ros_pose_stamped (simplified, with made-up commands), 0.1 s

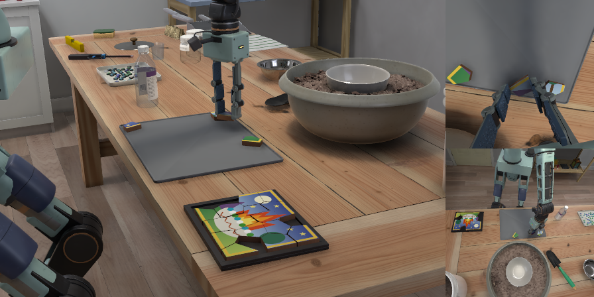R 518 241 53, 1 0 -100, -64 77 0, 41. Base. Camera 358 -1178 510, 9 93 -37, 99 -11 -3
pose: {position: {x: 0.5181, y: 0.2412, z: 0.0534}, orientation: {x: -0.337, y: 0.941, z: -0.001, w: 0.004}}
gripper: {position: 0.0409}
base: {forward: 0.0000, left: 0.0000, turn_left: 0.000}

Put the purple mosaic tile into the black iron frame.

pose: {position: {x: 0.5146, y: 0.2096, z: 0.0634}, orientation: {x: -0.255, y: 0.967, z: 0.002, w: 0.001}}
gripper: {position: 0.0331}
